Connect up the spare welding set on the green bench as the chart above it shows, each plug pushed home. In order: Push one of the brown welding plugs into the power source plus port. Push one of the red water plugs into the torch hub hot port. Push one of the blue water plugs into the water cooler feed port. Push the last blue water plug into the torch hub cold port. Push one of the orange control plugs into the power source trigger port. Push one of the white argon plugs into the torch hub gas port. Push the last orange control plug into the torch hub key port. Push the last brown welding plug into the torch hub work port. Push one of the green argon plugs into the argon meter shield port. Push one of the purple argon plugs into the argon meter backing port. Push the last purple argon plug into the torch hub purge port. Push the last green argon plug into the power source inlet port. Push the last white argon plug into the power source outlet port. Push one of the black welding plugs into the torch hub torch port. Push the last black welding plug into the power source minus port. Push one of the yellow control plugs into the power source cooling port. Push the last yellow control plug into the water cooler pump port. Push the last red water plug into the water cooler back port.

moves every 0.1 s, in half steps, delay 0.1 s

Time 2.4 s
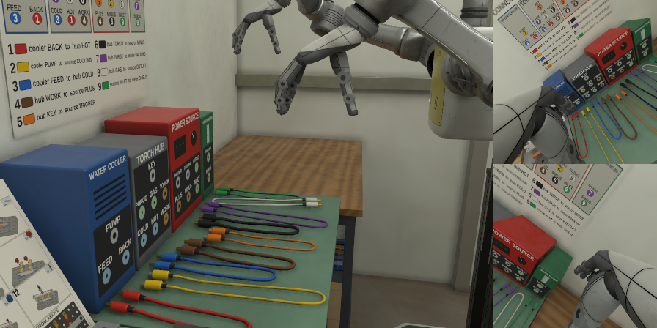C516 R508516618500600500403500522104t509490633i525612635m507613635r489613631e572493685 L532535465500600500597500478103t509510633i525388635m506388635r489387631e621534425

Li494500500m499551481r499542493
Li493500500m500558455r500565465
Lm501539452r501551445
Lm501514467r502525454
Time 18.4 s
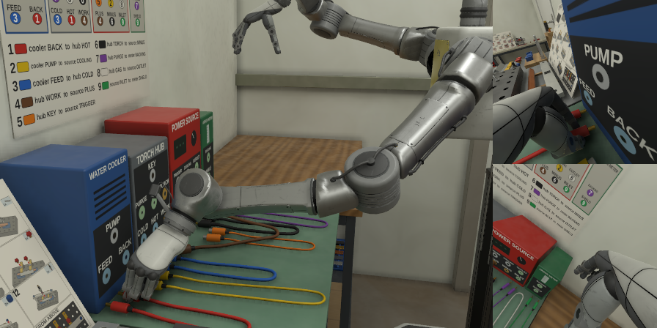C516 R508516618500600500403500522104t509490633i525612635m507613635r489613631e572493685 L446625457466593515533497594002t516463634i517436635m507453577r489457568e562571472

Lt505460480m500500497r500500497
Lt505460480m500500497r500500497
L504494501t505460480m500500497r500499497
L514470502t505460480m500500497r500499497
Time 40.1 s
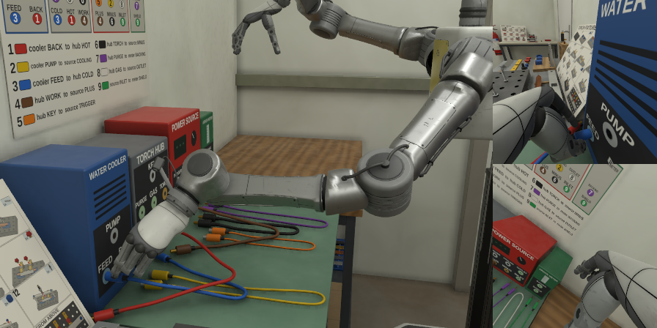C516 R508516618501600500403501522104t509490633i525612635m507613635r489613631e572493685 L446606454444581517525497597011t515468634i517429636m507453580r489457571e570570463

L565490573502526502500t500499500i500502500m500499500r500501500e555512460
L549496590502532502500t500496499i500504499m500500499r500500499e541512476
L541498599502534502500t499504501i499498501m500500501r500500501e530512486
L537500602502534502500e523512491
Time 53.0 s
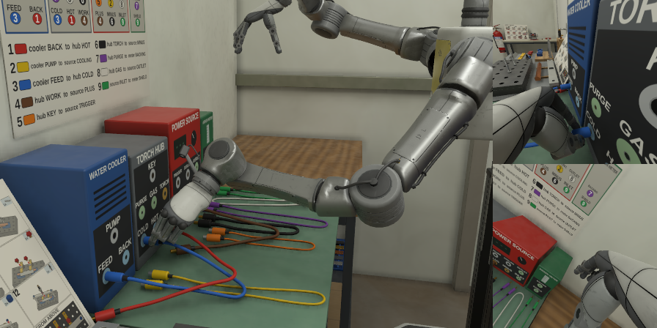C516 R508516618500600500403500522104t509490633i525612635m507613635r489613631e572493685 L450612492445582515522497598002t516462634i517437635m507451568r489453560e566582480

Lt505462480
L496498503t505461480
L502498502t505461480
Lt505462480
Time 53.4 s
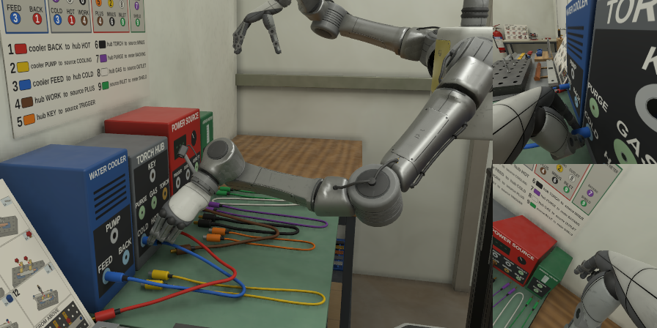C516 R508516618500600500403500522104t509490633i525612635m507613635r489613631e572493685 L450612492445582515522497598002t516462634i517437635m507451568r489453560e566582480

Lt505462480
Lt505462480
Lt505462480
Lt503472488i505529486
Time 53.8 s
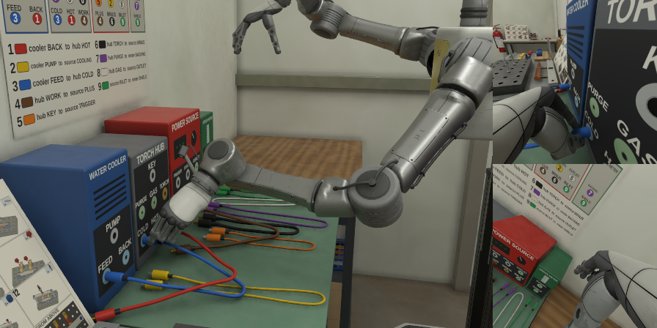C516 R508516618500600500403500522104t509490633i525612635m507613635r489613631e572493685 L450612492445582515522497598002t516463634i518436636m507451568r489453560e566582480

Lt501491497i502509497
Lt500501500i500499500
hold
L500496502i499500500
Lt500500499i500500499
Lt500503499i500498499
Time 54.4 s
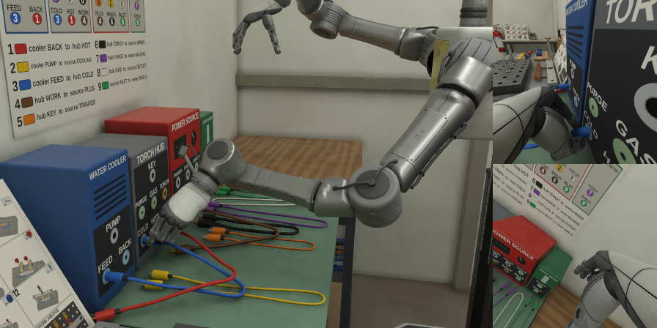C516 R508516618500600500403500522104t509490633i525612635m507613635r489613631e572493685 L450612492445582515522497597006t516465634i517434636m507451568r489453560e566582480

Lt499507500i500494499m500500502r500502503
Lt499507501i499492500m500502507r500501505
Li499495500m500504507r500501506
L508492501t500499501i499501501m499502510r500502508
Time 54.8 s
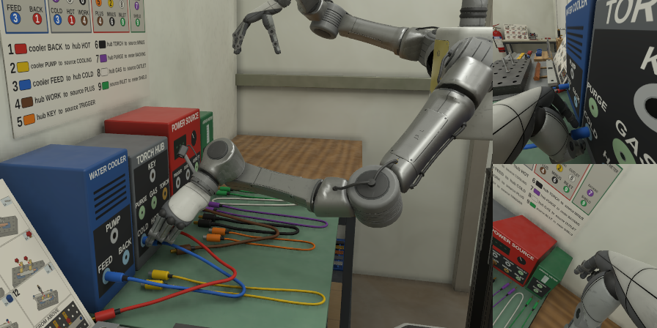C516 R508516618500600500403500522104t509490633i525612635m507613635r489613631e572493685 L450612492445582515522497597015t515471634i517427635m507452572r489454564e566582480

L528468500t500495499i500504499m499500506
L551450505t502481495i503517495m500499502r500501502
L570460526t500499500i500502500m500499501r500500501e529512480
L580482551500502502500t500495499i501505499m500499500e533524491
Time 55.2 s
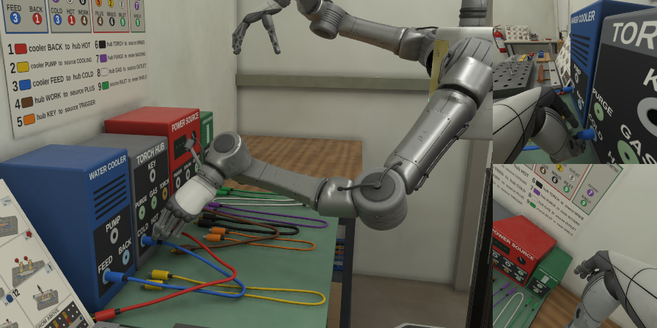C516 R508516618501600500403501522104t509490633i525612635m507613635r489613631e572493685 L457605493444582515522497597000t517461632i518437633m507453579r489456570e571584476

L581496569t500488496i501513496m500500497r500500498e531532506
L581500573500502502500t499501500i499500500m500500501r500500501e529534516
L580500575t498509503i498491503e527532520
L581500573500502500500e524532525
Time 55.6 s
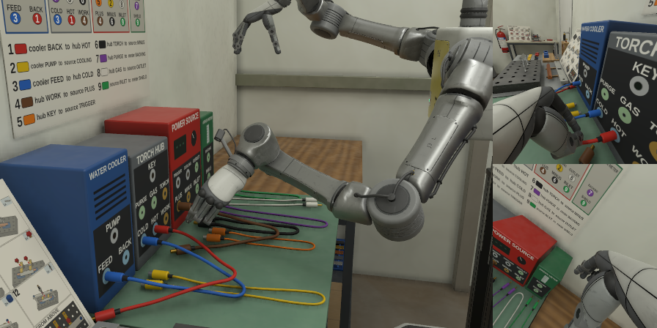C516 R508516618501600500403501522104t509490633i525612635m507613635r489613631e572493685 L473604507443581516523497597000t517459632i518440633m507453579r489456570e578591477

L581500573500502500500e522532527
L579506573500502502500e524532529
L575524570t500501500e529532530
L565538559
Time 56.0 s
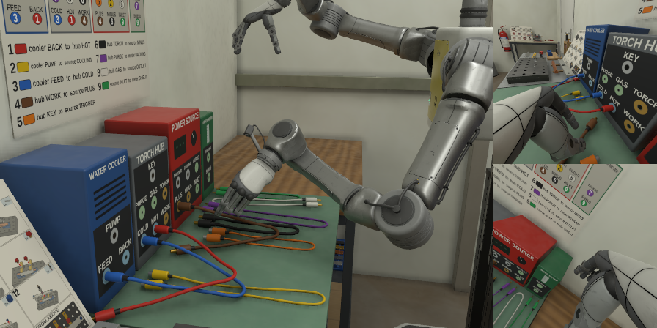C516 R508516618500600500403500522104t509490633i525612635m507613635r489613631e572493685 L491606523442580517524498597009t515468635i516431636m507453580r489456572e584597483

L539528535
L516510514502502500500
hold
hold
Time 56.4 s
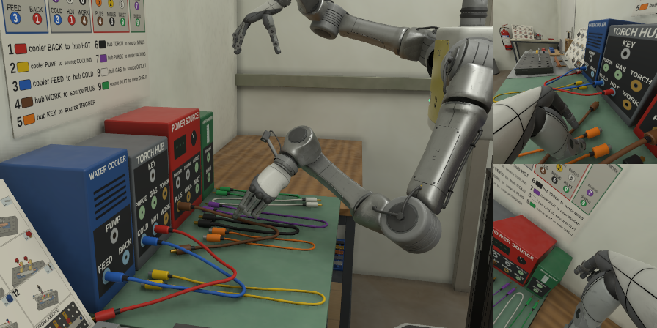C516 R508516618500600500403500522104t509490633i525612635m507613635r489613631e572493685 L496610528442580518525497597010t515468635i516431636m507453580r489456572e588600485

L480514515497498496500
L460530528497498492500
L451538535497498490500
L456538531499496490500e460492542
